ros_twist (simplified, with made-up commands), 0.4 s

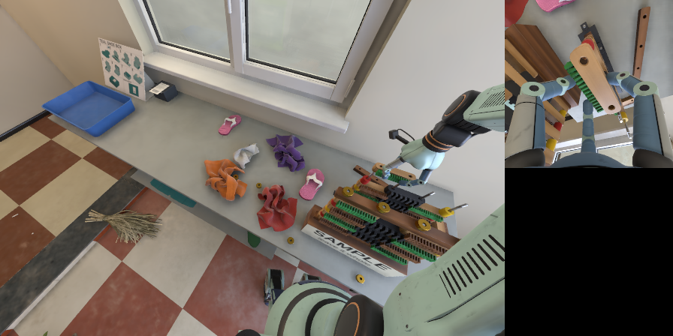R 402 -209 272, -4 2 -100, 20 -98 -3, 49, tips 0 -31 146, 33 18 147, -26 13 145. Base. Camera 42 220 774, 54 8 -84, 14 -99 0

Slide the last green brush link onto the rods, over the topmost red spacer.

twist: {linear: {x: 0.004, y: 0.000, z: -0.017}, angular: {x: 0.00, y: 0.00, z: 0.00}}
gripper: {position: 0.034}
thumb: {thumb_x: 0.000, thumb_y: 0.000, thumb_z: 0.000}
index: {index_x: -0.003, index_y: 0.006, index_z: 0.000}
middle: {middle_x: -0.004, middle_y: -0.008, middle_z: 0.000}
cmd_vel: {linear: {x: 0.000, y: 0.000}, angular: {z: 0.000}}
